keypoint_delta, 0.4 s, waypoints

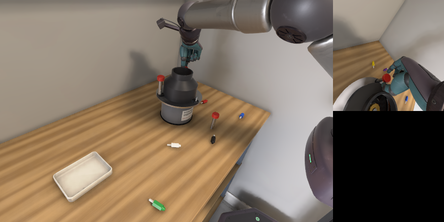R 101 288 725, 0 100 0, 32 0 95, 19, tips 16 24 124, 15 72 125, 6 44 74, -10 41 65, -21 39 58. Base. Camera 483, 5 58 81, 100 -8 0

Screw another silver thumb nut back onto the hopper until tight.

R500500500504501513495501487t499508501i500488500m500500501r500500500l500500502 B500500500
